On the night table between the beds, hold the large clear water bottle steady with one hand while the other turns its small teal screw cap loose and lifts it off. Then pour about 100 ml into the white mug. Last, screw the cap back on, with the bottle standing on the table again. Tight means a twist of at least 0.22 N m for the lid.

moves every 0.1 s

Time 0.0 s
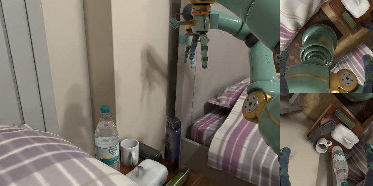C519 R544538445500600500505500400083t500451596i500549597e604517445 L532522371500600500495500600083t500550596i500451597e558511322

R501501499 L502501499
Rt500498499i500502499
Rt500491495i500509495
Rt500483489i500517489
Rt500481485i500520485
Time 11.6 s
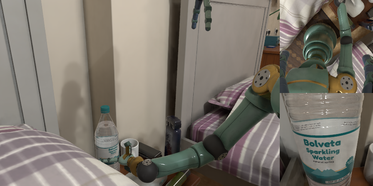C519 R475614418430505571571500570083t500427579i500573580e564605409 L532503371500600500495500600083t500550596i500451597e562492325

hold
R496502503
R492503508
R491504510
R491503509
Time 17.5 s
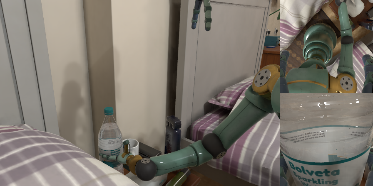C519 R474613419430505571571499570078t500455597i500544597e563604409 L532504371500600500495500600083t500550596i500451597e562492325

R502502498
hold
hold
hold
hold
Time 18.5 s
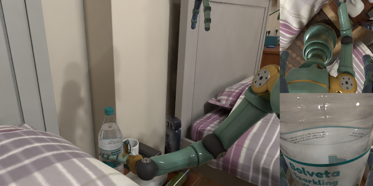C519 R474612419430506571571499570078t500455597i500544597e563604410 L532504372500600500495500600083t500550596i500451597e562492325

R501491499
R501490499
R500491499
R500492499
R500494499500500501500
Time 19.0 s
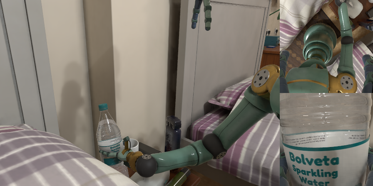C519 R474609419430506571571500570078t500455597i500545597e564604410 L532503372500600500495500600083t500550596i500451597e563492325

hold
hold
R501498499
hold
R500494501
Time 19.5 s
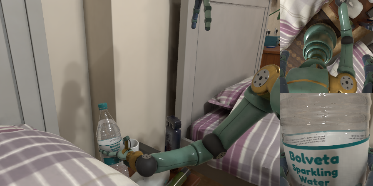C519 R474609419430505571571500570078t500455597i500545597e564604410 L532503372500600500495500600083t500550596i500451597e563492325

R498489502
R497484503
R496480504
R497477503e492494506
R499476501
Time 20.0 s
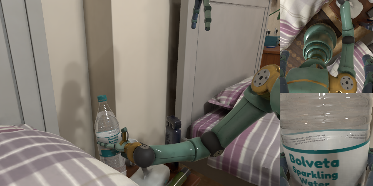C519 R472601421430505571571500570078t500455597i500545597e562603412 L532503372500600500495500600083t500550596i500451597e563492325

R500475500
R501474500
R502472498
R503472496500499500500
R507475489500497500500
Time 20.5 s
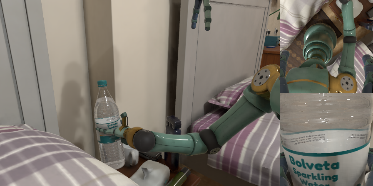C519 R472587420429505571571500571078t500455597i500545597e560601412 L532503372500600500495500600083t500550596i500451597e563492325

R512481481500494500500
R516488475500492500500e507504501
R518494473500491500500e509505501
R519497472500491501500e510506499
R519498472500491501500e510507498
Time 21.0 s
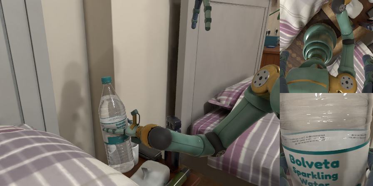C519 R480582407420505559559500580078t500455597i500545597e565605412 L532503372500600500495500600083t500550596i500451597e563492325

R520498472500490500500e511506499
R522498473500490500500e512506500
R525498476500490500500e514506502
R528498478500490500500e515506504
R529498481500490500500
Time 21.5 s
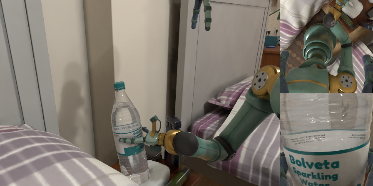C519 R493582393410506543543500590078t500455597i500544597e574609413 L532503372500600500495500600083t500550596i500451597e563492325

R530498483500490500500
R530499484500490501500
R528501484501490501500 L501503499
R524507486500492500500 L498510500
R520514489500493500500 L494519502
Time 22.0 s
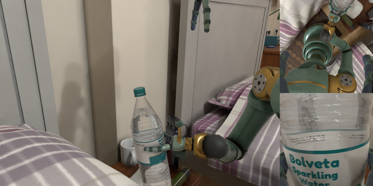C519 R508584385403505525525500597078t500455597i500545597e585611417 L531505372500600500495500600083t500550596i500451597e562492324

R511521494 L489529504
R502525498 L485537506
R498526499500500500500 L482540507501500500500
R498524500 L483541507
R499522500 L484540507e488514506
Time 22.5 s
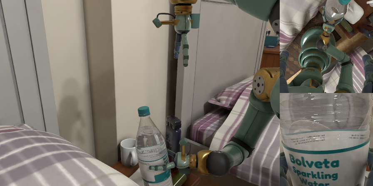C519 R510598383403505522522500598078t500455597i500545597e592611420 L522524376500600500496500600083t500550596i500451597e554499323

R499520500 L483540507e488514509
R499518500 L483540507
R498515500 L483540507
R499511500 L483540507
R500507500 L484539507
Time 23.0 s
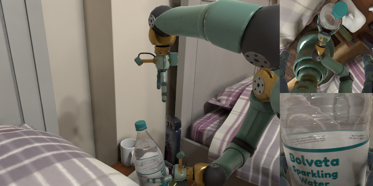C519 R509608383403505522522500598078t500455597i500544597e594611420 L512546381500600500496500600083t500550596i500451597e547509327

L488531505
L492522504
R501498499 L496512501
hold
hold
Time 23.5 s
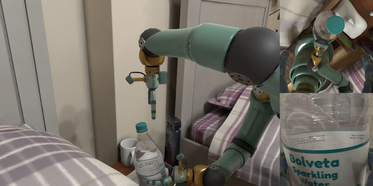C519 R509609383403505522522500598078t500455597i500545597e594611420 L507556383500600500495500600083t500550596i500451597e544515330

hold
hold
hold
L503501498
hold
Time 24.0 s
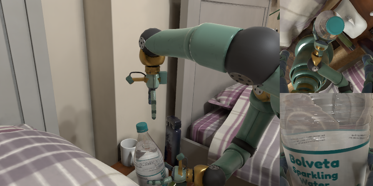C519 R509609383403505522522500598078t500455597i500545597e594611420 L507557383500600500495500600083t500550596i500451597e544515330

hold
hold
R501499499500500501500
R502500499501500503500
R503501499501500504500
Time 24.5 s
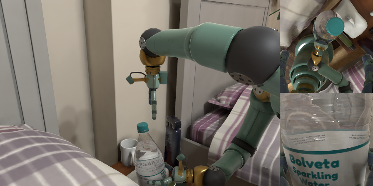C519 R509609383402503522522500598078t500455597i500545597e594611420 L507557383500600500495500600083t500550596i500451597e544515330

R504501498501499504500
R503501498501500504500
R502500499501500504500
R502500500501500503500
R501500500501500503500
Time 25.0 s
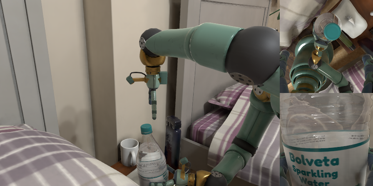C519 R510610383402496521521500598078t500455597i500545597e595611420 L508557383500600500495500600083t500550596i500451597e544515330

hold
hold
R501499499
hold
hold
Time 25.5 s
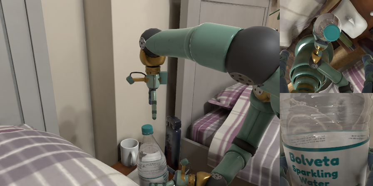C519 R510610383402495521521500598078t500455597i500545597e595611420 L508557383500600500495500600083t500550596i500451597e544515330

R500500500
R500502500
R502502499500500499500
R504501498499500498500
R505501498499500497500
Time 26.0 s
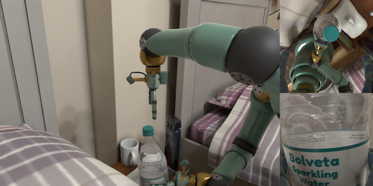C519 R511611383402496521521500598078t500455597i500545597e596611420 L508556383500600500495500600083t500550596i500451597e544515330

R506502498499500496500
R507502498499500495500
R507502498499500495500
R506502498499500495500e500500502
R506502498499500495500
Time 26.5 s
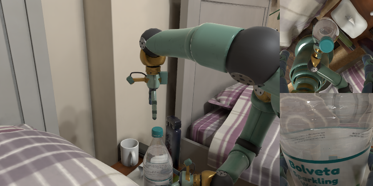C519 R514612382402505521521499598078t500455597i500545597e598611420 L508557382500600500495500600083t500550596i500451597e543515330

R504501499499500497500 L502500499
R503501499499500498500
hold
hold
L502502499500511500500t500499501i500502501
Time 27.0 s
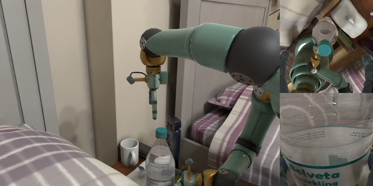C519 R516612382403509521521499598078t500455597i500545597e598611420 L508556382500600500495500600083t500550596i500451597e543515330

L503504499500523500500t500492503i500513504
L504506498500533500500t500497500i500503500
L506507499500540500500t500490502i500515503e499502497
L506508499500543501500t500476501i500537498
L506507499501543501500t500499498i500499498
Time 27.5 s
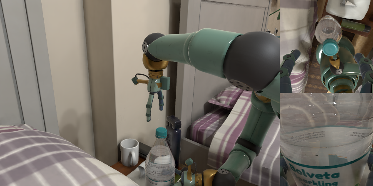C519 R516612382403509521521499598078t500455597i500544597e598611420 L510560382500600500556500583055t500536600i500470601e542517328

L505507499501543500500t500506497i500489496
L505508499500543500500t500505498i500491498
L506508499500543500500t500499500i500499499
L506508499500544500500t500497499i500500498
L505508499500544501500t500490499i500510499
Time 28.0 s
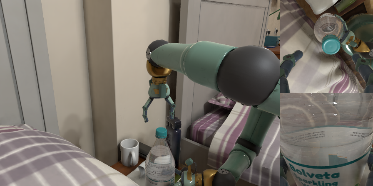C519 R516612382403509521521499598078t500455597i500544597e598611420 L512564382500600500599499514060t500537597i500466598e539522325

L506508499500543500500t500498499i500500499e498505498
L506507499500543500500t500491499i500512499e499503498
L505507499500542500500t500502500i500497500
L504506499500536500500t500502500
L504505499500527500500i500494500
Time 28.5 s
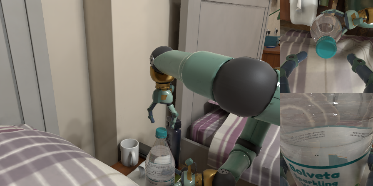C519 R516612382403509521521499598078t500455597i500544597e598611420 L514567382500600500580500440050t500532597i500470597e538525324

L502503499500515500500
hold
hold
L501506499t500498500
L500512499t500489499i500514499
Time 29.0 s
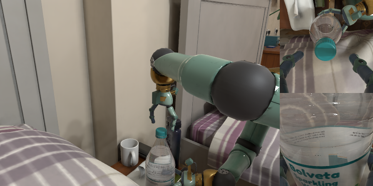C519 R516612382403509521521499598078t500455597i500544597e598611420 L515569382501600500571500430054t500533596i500468597e537527323

L500514499t500494500i500504500
L501512499t500498500i500504500
L501507499t500500501
L501503499
Lt500499500
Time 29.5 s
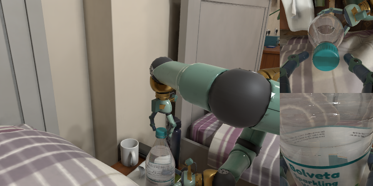C519 R516612382403509521521499598078t500455597i500544597e598611420 L514574382501600500571500430041t500526597i500474597e537529323

Lt500495500i500505500
Lt500495500
Lt500495500i500505500
Lt500494500i500505500
Lt500494500i500505500
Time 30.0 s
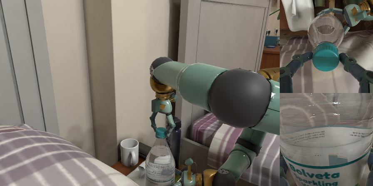C519 R516612382403509521521499598078t500455597i500544597e598611420 L514574382501600500571500430029t500519597i500480597e537529323

Lt500499500i500503500
Lt500485494i500521492
Lt500472484i500537476
L501501499501499500500t500465475i500543461
L501500499501489501500t500467476i500542462
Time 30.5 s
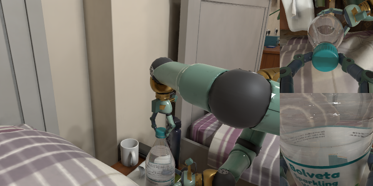C519 R516612382403509521521499598078t500455597i500545597e598611420 L514574382501600501573500432024t500517596i500481596e537529323

L501500499500478501500t500467476
L500500499500468500500i500543462
L500499499500460500500t500468478i500543461e503492502
R501501500499501500500 L500499498500454500500
Ri500437475 L500500498500450500500
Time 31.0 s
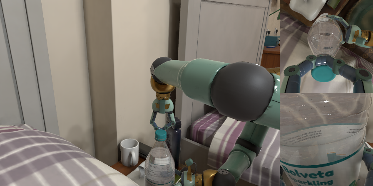C519 R515612381403509521521498598079t500450594i500539598e598611420 L514574383500600501600500495000t500502590i500498590e537527324

Ri500441476 L500500497500449500500t500480485i500528474
R501501501 L500500497500449500500i500528475e504488504
Ri500443477 L501500497500449499500t500506506i500495507
L501500497500449499500t500504505i500496506
L500501497499450500500t500500503i500497505
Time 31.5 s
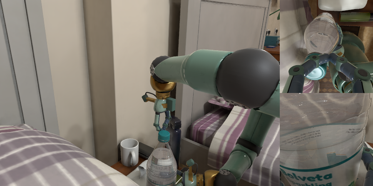C519 R516612381403508521521498598079t500449594i500538598e599611420 L514573383500600501561499579000t500508597i500500594e539522325

L501502497499468500500t500495501i500499503
Lt500493500
Lt500483490i500517488
R501499499500500500500t500555497 L501501499500500500500t500475482i500526477
Lt500472477i500529469
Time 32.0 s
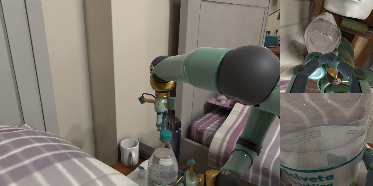C519 R517612381402508520520496598078t500450594i500539598e599611421 L514573383500600500546500589000t500506597i500502595e540521326

Rt500557494i500443477 Lt500468467i500531454
Lt500469468i500531455
Lt500470468i500530456
Rt500555495 Lt500471470i500528459
R499499500 L501499500t500476479i500524472
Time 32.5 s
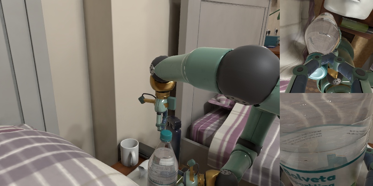C519 R517612381402509520520497598078t500451594i500540598e599611420 L514573383500600500546500589000t500506596i500502593e540521325

L500497501t500482487i500517483
L500495501t500490494i500508494
Rt500556494 L501492500t500497498i500499500
L501490499t500503500i500494502
L501490498t500517503i500479505
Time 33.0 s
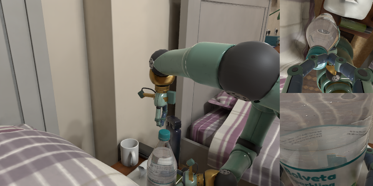C519 R516612381403508521521497598078t500451594i500540597e599611420 L514568384500600500546500589000t500508595i500497594e540520326

L501494498500515500500t500529502i500466504
L502498498500536500500t500527500i500469501
Ri500442478 L502500498500547501500t500515498i500481498
L501501498500549501500i500493498
L501501498500549500500t500500499
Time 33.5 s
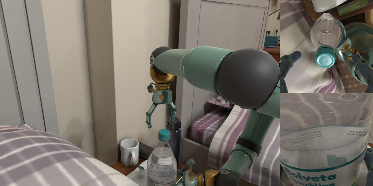C519 R516612381403508521521497598078t500451594i500540597e599611420 L514567383500600500594500535061t500537596i500465597e539522325

L502501498500549500500t500499500i500501500e499503499
L502501498500549500500t500498500
L501500498500550500500
Rt500557493i500443478 L501500498500550500500i500501500
L502500498500549500500t500499500i500501500
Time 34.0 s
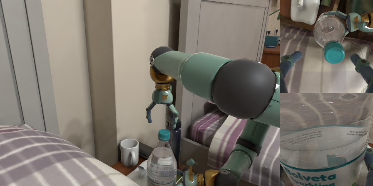C519 R516612381403508521521497598078t500451594i500540597e599611420 L514567382500600500583500445058t500535596i500466597e538525323

L502501498500534500500i500501500
L501501498500514501500i500501500
Lt500499500i500501500
L501500499500500500500i500501500
hold
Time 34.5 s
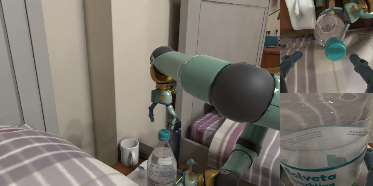C519 R516612381403508521521497598078t500452594i500541597e599611420 L514567382500600500569500428056t500533596i500467597e537527323

L502501499
R502500500
R502500502
R502499502
R501501501t500554496i500447483
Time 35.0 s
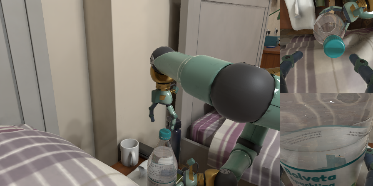C519 R517612382403509521520498598078t500451594i500540597e599611421 L514567382500600500569500428056t500533596i500467597e537527323

Rt500529504i500473499
R501501498t500501500i500501500
Rt500497499i500502500
R501501497t500493498i500501501
Ri500503501
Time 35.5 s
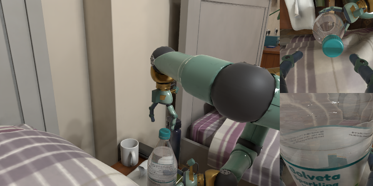C519 R517612381403508521521498598083t500448594i500548596e599611421 L514567382500600500569500428056t500533596i500467597e537527323

Rt500499501i500503501
Rt500504503i500499501
Rt500511503i500499500
Rt500508501i500499500
Rt500505500
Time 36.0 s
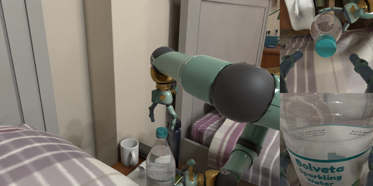C519 R517613381403509521521498598083t500456596i500551596e599611420 L514567382500600500569500428056t500533596i500467597e537527323

Rt500503499
Rt500503500
Rt500502501i500494502
Rt500520502i500464504
Rt500538497i500439493
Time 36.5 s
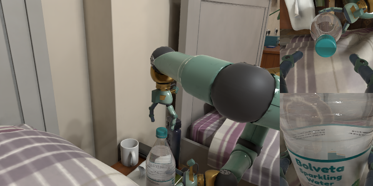C519 R517613381403509521521498598080t500458597i500548597e599611420 L514567382500600500569500428056t500533596i500467597e537527323

Rt500547490i500429480
Rt500547489
Rt500547487i500430478
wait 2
Rt500533496i500448495
Rt500508501i500487503
Rt500498500i500502500
Rt500497501i500503499
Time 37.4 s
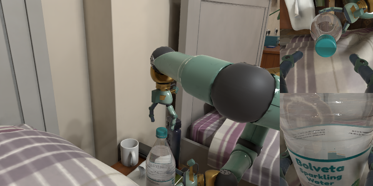C519 R517613381403509521520498598083t500457597i500551596e599611420 L514567382500600500569500428056t500533596i500467597e537527323

Rt500494500i500505497
Rt500490497i500506496
Rt500493498i500504498
Ri500499501
Ri500497502
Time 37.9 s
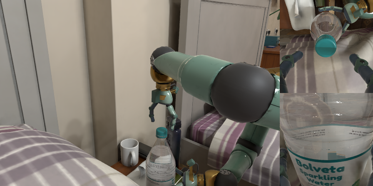C519 R517613381403509521521498598083t500447595i500555594e599611420 L514567382500600500569500428056t500533596i500467597e537527323

R500501500499501500500
R499501501498501501500
R498501501
R499500501
hold
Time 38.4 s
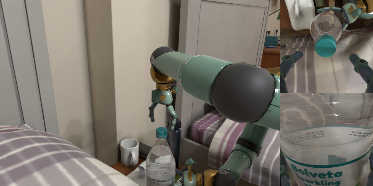C519 R516612382403508521521500598083t500447595i500553595e599611420 L514567382500600500569500428056t500533596i500467597e537527323

hold
Rt500503501i500496502
Rt500508501i500494502
Ri500494502
Rt500503500i500496500
Rt500503501i500496502
Rt500521503i500467503
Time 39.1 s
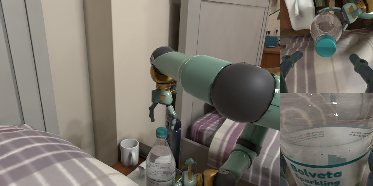C519 R516612382403508521521500598083t500454597i500548597e599611420 L514567382500600500569500428056t500533596i500467597e537527323

Rt500540499i500441491
Rt500549492i500431477
Rt500549491
Rt500549490i500434475
hold
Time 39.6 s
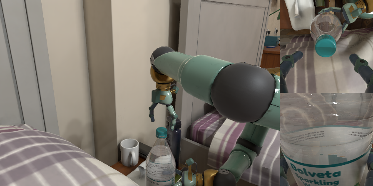C519 R516612382403508521521500598078t500456597i500545597e599611420 L514567382500600500569500428056t500533596i500467597e537527323

hold
L501506500i500502500
L502511501t500489500i500517499
L502513500t500496500i500505500
L501512500t500498500i500502500
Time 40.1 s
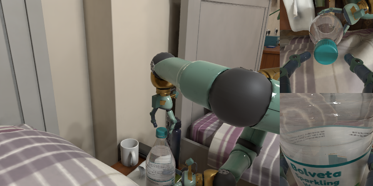C519 R516612382403508521521500598078t500456597i500545597e599611420 L514571383500600500569500428041t500527596i500476597e537529323

L501510499t500501500
L501507499i500499500
L501504499t500497500i500506500
Lt500499500i500499500
Lt500499500i500499500
Lt500495500i500505500
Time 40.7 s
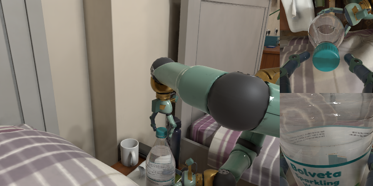C519 R516612382403508521521500598078t500456597i500545597e599611420 L514574383500600500569500428041t500527596i500475597e536530323

Li500505500
Lt500495500i500505500
Lt500495500i500505500
Lt500495500i500505500
Lt500495500i500501500
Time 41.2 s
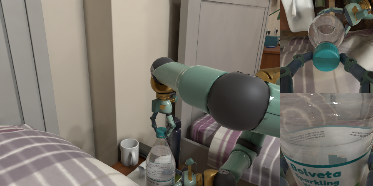C519 R516612382403508521521500598078t500456597i500545597e599611420 L514574383500600500569500428028t500519597i500480597e536530323

Lt500492498i500513496
Lt500476488i500534480
Lt500466476i500543460
Lt500465472i500543454
Lt500465472i500543454
hold
hold
Li500543455
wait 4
L500500500
hold
hold
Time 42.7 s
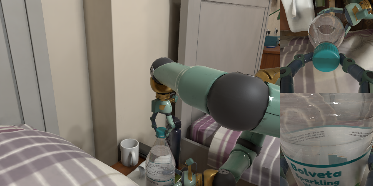C519 R516612382403508521521500598078t500456597i500545597e599611420 L514574383500600500569500428024t500517596i500483596e536530323

hold
L501499499500497500500
L501499499500494500500
L501500499500493500500
L501500499500492500500
